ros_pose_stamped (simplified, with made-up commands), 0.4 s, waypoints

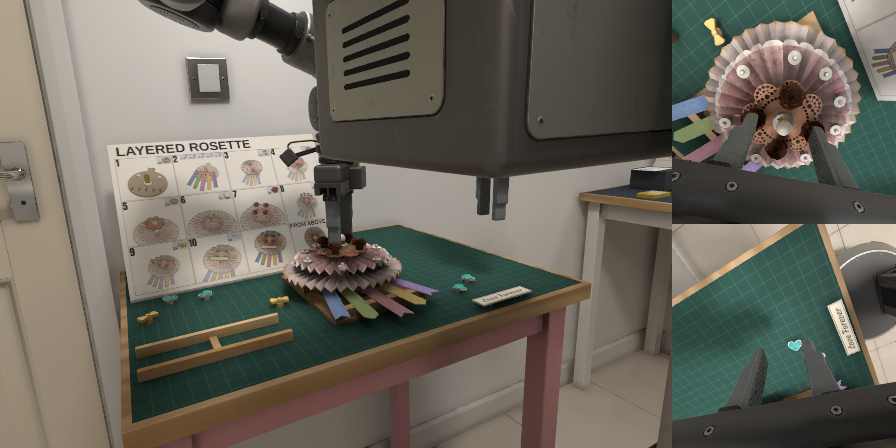R 376 -246 123, 1 0 -100, -97 23 -1, 38. L 481 -4 100, 1 0 -100, 72 -69 1, 56. Base. Camera -167 301 279, 89 -41 -22, -43 -90 -5
right_pose: {position: {x: 0.3761, y: -0.2462, z: 0.1233}, orientation: {x: -0.621, y: 0.784, z: -0.002, w: 0.002}}
right_gripper: {position: 0.0377}
left_pose: {position: {x: 0.4810, y: -0.0044, z: 0.0996}, orientation: {x: 0.920, y: 0.391, z: 0.003, w: 0.002}}
left_gripper: {position: 0.0558}
base: {forward: 0.0000, left: 0.0000, turn_left: 0.000}

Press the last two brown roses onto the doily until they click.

right_pose: {position: {x: 0.3786, y: -0.2464, z: 0.1221}, orientation: {x: -0.621, y: 0.784, z: -0.001, w: 0.001}}
left_pose: {position: {x: 0.4819, y: -0.0015, z: 0.1033}, orientation: {x: 0.921, y: 0.390, z: -0.001, w: 0.001}}
left_gripper: {position: 0.0557}
base: {forward: 0.0006, left: 0.0000, turn_left: -0.001}
